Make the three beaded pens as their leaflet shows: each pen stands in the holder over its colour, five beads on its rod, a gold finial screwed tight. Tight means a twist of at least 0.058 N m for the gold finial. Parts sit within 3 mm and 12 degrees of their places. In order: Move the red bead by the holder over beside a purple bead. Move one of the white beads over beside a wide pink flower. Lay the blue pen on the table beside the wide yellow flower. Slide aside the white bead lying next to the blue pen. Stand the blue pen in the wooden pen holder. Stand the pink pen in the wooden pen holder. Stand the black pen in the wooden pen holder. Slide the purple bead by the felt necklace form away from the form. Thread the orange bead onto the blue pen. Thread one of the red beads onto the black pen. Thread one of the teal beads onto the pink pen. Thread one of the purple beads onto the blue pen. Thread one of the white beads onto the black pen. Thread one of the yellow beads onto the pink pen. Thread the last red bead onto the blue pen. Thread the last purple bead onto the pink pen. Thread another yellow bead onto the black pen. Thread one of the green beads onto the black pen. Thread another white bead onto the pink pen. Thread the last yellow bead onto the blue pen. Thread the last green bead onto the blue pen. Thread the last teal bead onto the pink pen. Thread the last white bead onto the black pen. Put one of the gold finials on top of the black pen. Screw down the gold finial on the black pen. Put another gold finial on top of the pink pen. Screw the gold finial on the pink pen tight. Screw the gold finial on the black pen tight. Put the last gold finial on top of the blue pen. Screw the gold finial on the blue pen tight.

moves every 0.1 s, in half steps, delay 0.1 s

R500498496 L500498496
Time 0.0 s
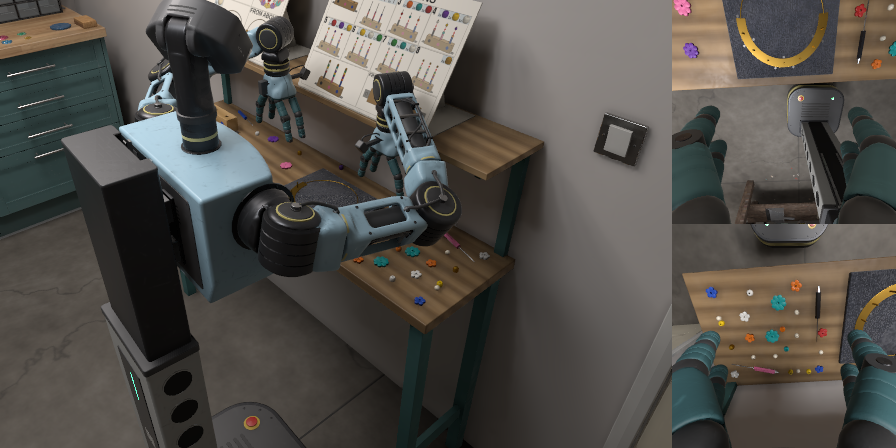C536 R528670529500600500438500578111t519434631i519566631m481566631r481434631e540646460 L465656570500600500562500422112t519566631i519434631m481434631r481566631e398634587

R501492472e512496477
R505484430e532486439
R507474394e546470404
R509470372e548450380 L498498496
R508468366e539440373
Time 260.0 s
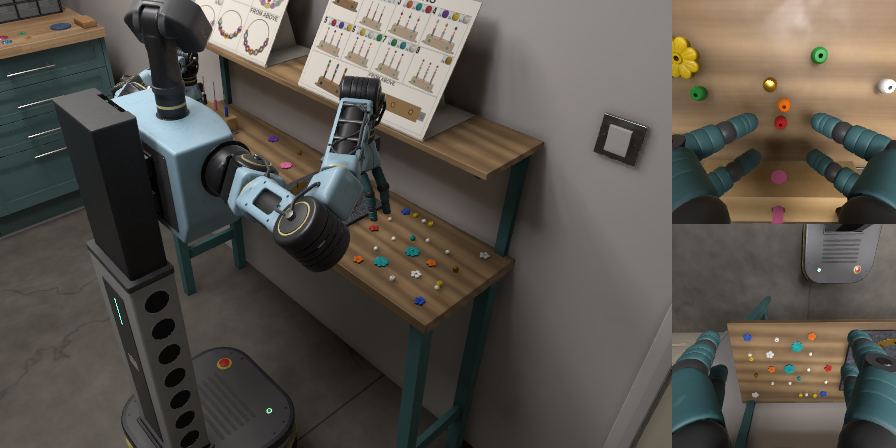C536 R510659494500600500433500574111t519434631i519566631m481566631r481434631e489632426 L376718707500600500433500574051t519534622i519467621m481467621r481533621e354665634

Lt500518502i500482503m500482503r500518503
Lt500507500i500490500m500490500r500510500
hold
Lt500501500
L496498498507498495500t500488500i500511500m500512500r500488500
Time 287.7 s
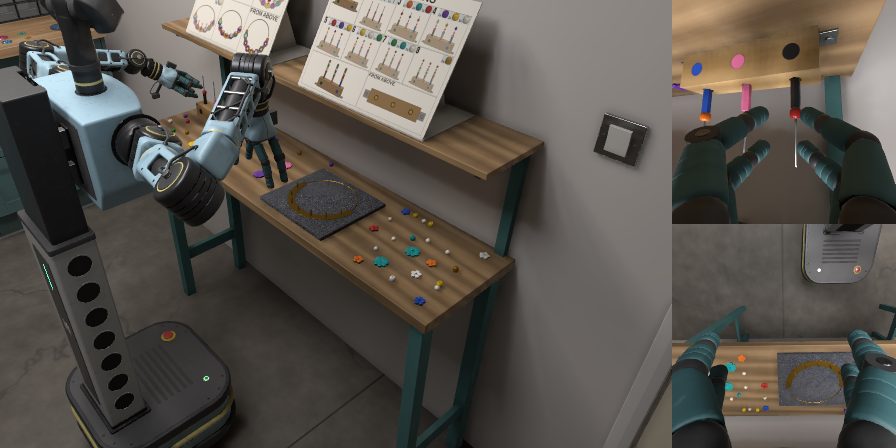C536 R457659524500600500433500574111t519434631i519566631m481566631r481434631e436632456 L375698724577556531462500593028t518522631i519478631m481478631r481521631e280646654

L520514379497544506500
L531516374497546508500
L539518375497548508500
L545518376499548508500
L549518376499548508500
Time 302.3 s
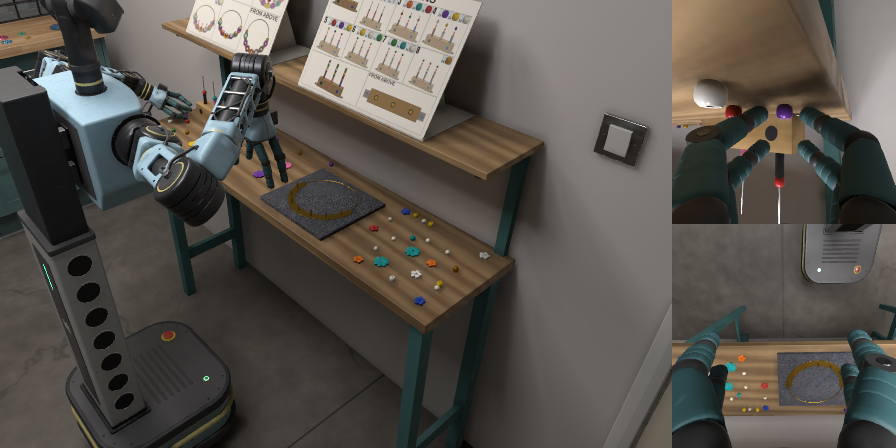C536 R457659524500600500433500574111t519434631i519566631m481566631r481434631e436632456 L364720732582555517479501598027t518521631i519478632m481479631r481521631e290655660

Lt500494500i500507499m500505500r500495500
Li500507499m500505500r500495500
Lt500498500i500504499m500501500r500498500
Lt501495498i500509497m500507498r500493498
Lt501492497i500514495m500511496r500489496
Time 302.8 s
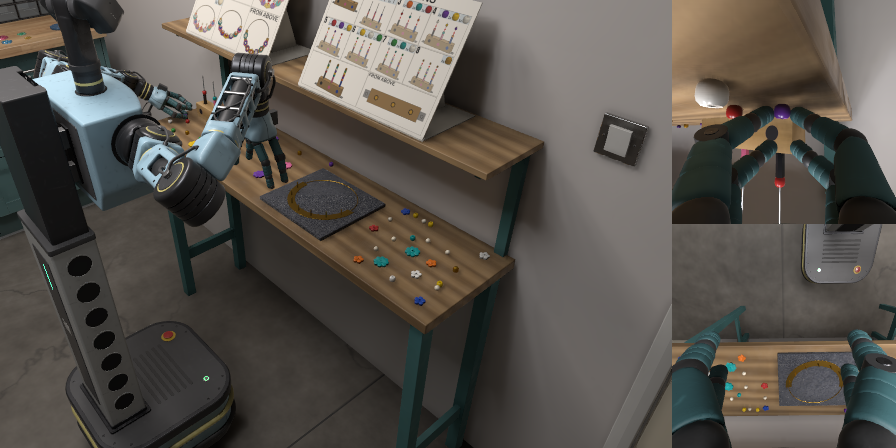C536 R457659524500600500433500574111t519434631i519566631m481566631r481434631e436632455 L364720731582555517479501598013t518513631i519484632m481486631r481514631e290655660

Lt500491496i500515494m500512495r500488495
Lt500492497i500513495
Lt500493497i500511496m500503498r500497498
Lt500494498i500510497m500502500r500498500
Li500509497m500501500r500499500
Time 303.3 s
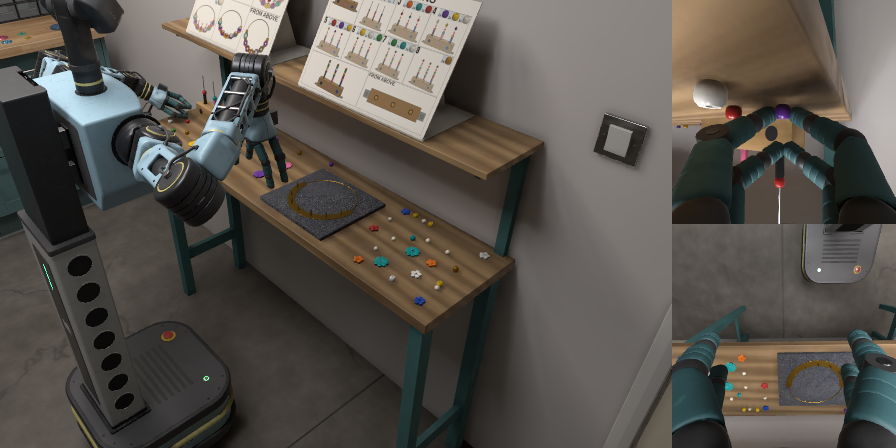C536 R457659524500600500433500574111t519434631i519566631m481566631r481434631e436632456 L364721732582555517479501598010t518512631i519486631m481493628r481506628e290655660

Lt500495498
L498498500i500508497
L498488500500500498500
L498472500
L500448498500498498500t500496498i500506498m500499500r500501500
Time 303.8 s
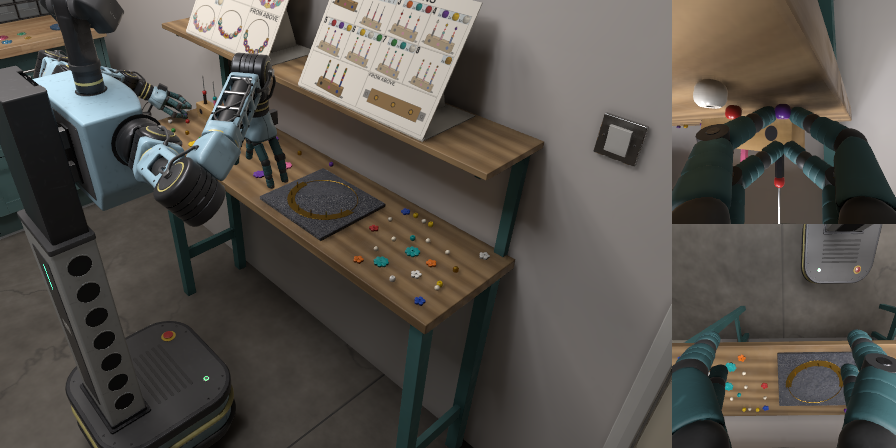C536 R457659524500600500433500574111t519434631i519566631m481566631r481434631e436632456 L363720732582555517479501598010t518512631i519486631m481493629r481507629e289655660

L506428499t500496499i500505499m500498501r500502501
L514406499500494500500
L526390503500492500500
L534378503500490500500i500506498
L538374506500490500500
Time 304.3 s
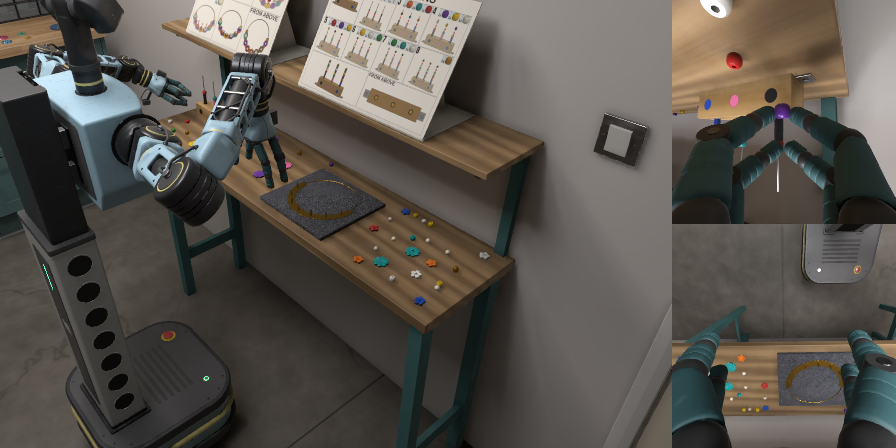C536 R457659524500600500433500574111t519434631i519566631m481566631r481434631e436632455 L365706732582554520476501597011t518512631i519485632m481491630r481508630e286650658

L538370506502490500500
L538376506502490498500
L526410503
L514450501500496498500
L504480498
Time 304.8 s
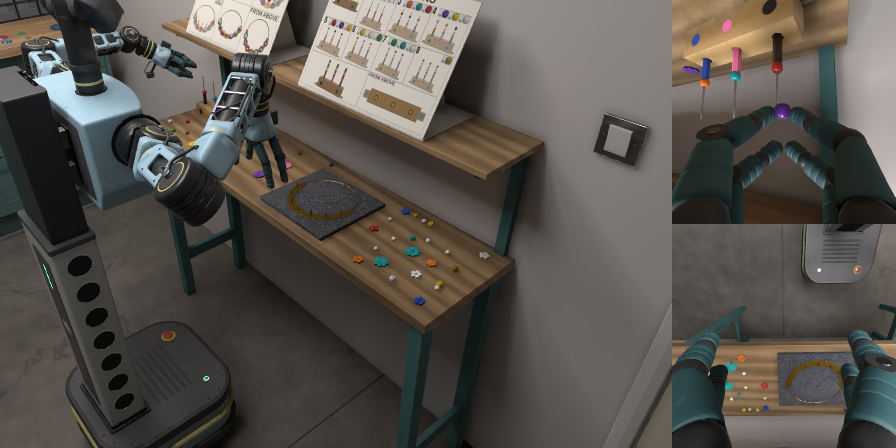C536 R457659524500600500433500574111t519434631i519566631m481566631r481434631e437632456 L373680734580554526469500595010t518512631i519485632m481491630r481509630e284646658

hold
hold
hold
B500496500
B500484500
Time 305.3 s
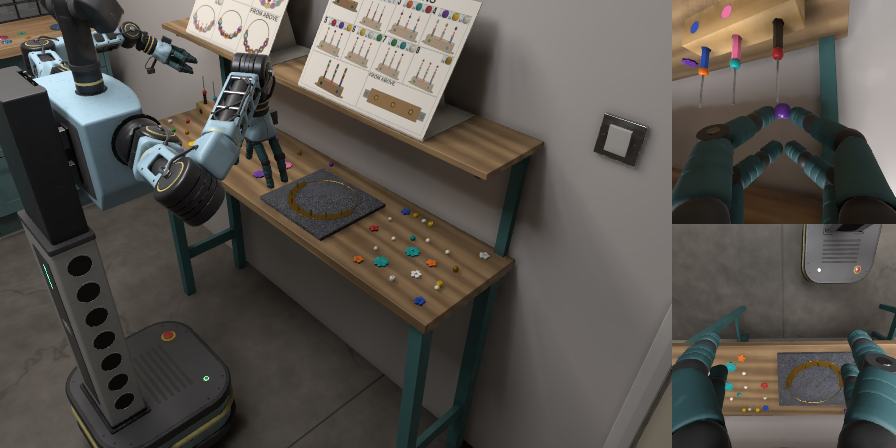C536 R457659524500600500433500574111t519434631i519566631m481566631r481434631e437632455 L374679734580554526469501595010t518512631i519485632m481491630r481509630e285646657

B500469500
B500455500
B500447500
B500446500
B500453500
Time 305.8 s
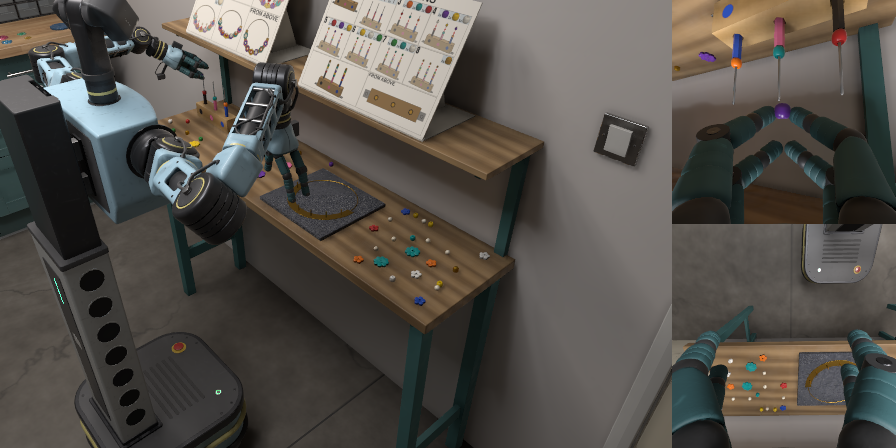C536 R473660505499600500433499575111t519434631i519566631m481566631r481434631e452632438 L390678716580554526469500595010t518512631i519485632m481491630r481509630e300646640

B500464500
B500480500
hold
hold
hold
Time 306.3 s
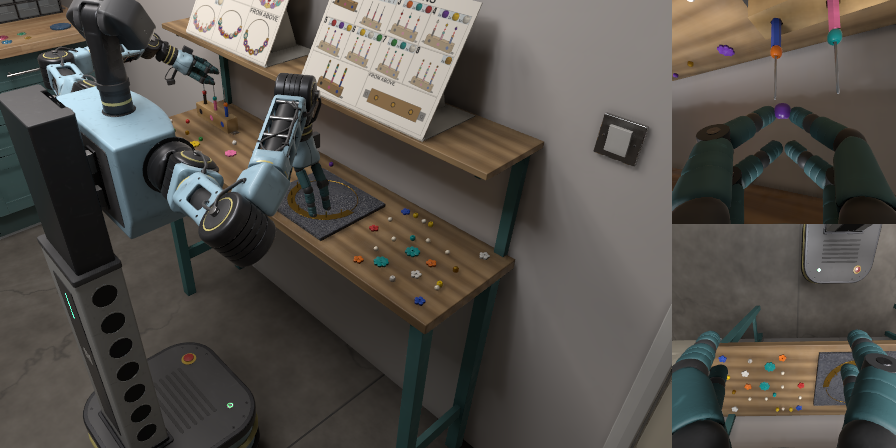C536 R479660498499600500433499574111t519434631i519566631m481566631r481434631e459632431 L396679709580554526469500595010t518512631i519485632m481491630r481509630e307646633

hold
hold
hold
hold
hold
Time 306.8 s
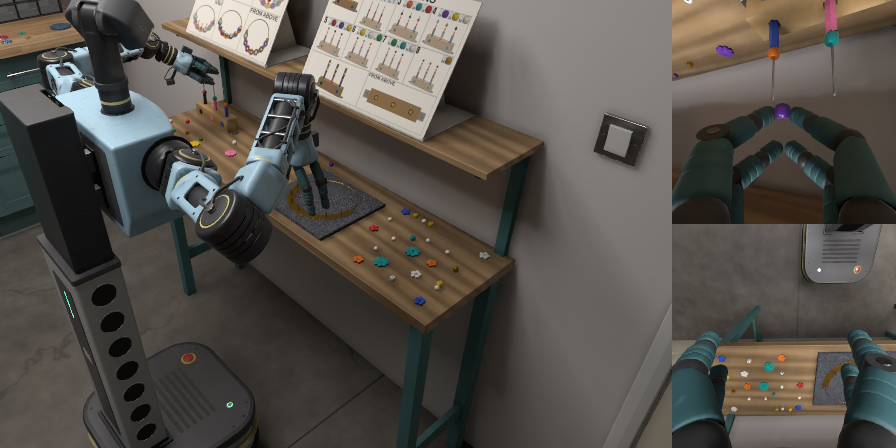C536 R479659499500600500433500574111t519434631i519566631m481566631r481434631e459632431 L396679709580554526469500595010t518512631i519485632m481491630r481509630e307646633

L530500521
L556498538
L557498536500500502500
L534498522
Li501507498
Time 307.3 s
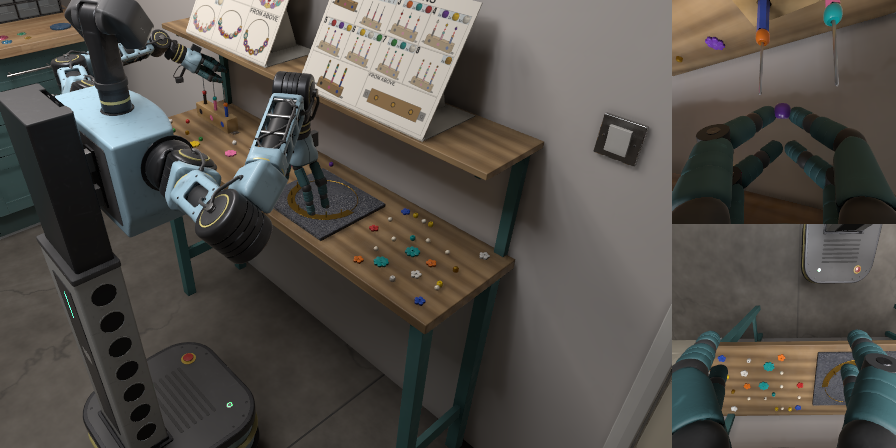C536 R479659499500600500433500574111t519434631i519566631m481566631r481434631e459632431 L403679714580555525470501595010t518512631i519485632m481491630r481509630e314650637

Lt500497499i501506498
Li501506498
Li501506498
L502502496500490500500i501506498
L503504488500476500500
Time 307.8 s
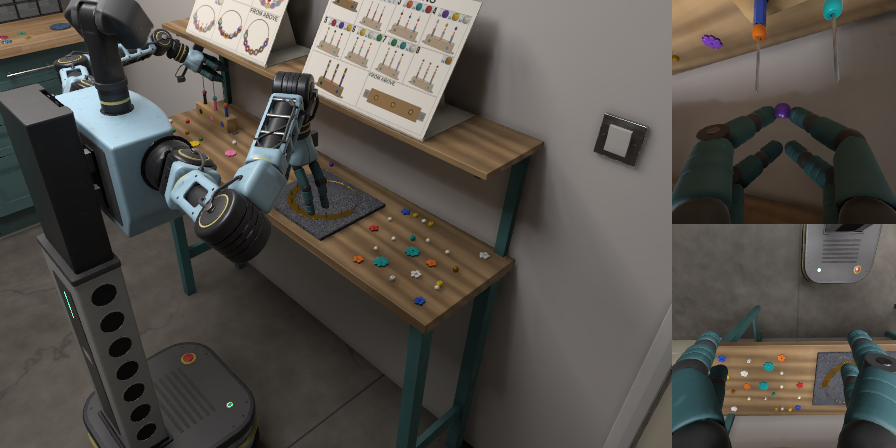C536 R479659499500600500433500574111t519434631i519566631m481566631r481434631e459632431 L404679715579555527468500595010t518512631i519486631m481491630r481509630e315651638

L504504478502462500500
L505504472502454498500
L509504471500452498500
L511504471500454498500
L510502477500462498500
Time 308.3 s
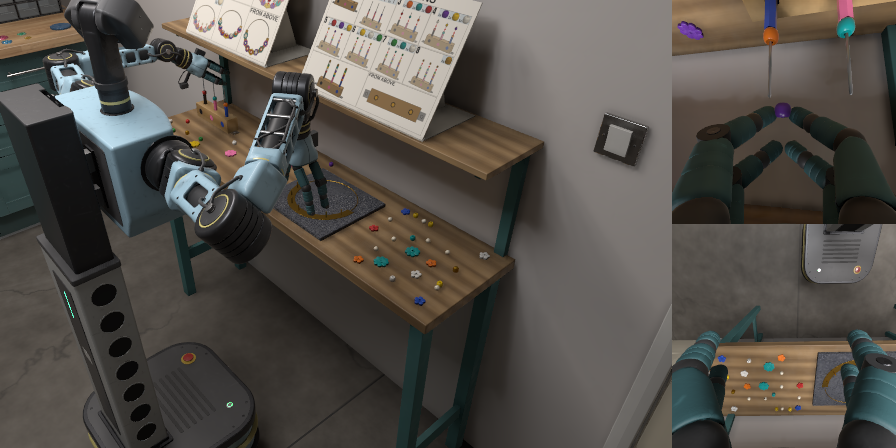C536 R479659499500600500433500574111t519434631i519566631m481566631r481434631e459632431 L405681711568555549441500581010t518512631i519486631m481491630r481509630e309648635

Li501506498
L501496492500488498500i501506498
Li501506498
Li501506498
Li501506498
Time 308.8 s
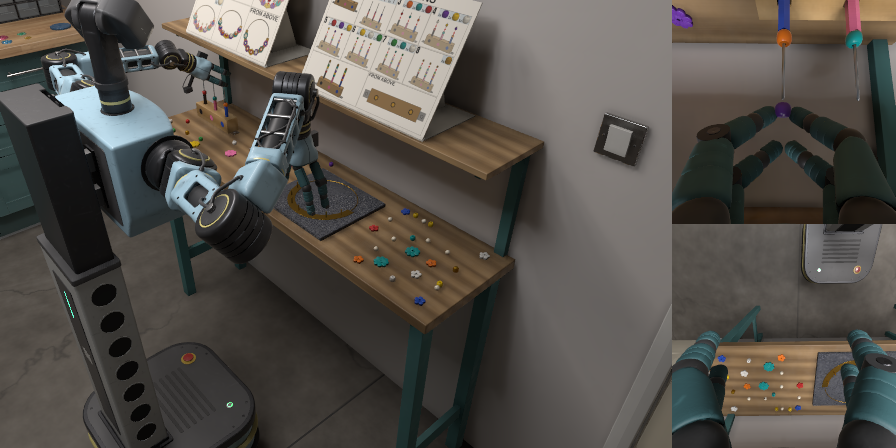C536 R479659499500600500433500574111t519434631i519566631m481566631r481434631e459632431 L406681709562554556433500574010t518512631i519486631m481491630r481509630e309648634

Li501506498
Li501506498
Li501506498
L498502498i501506498
L496504498i501506498
L496506498i502506498
L498506498i502506498
Li502506498
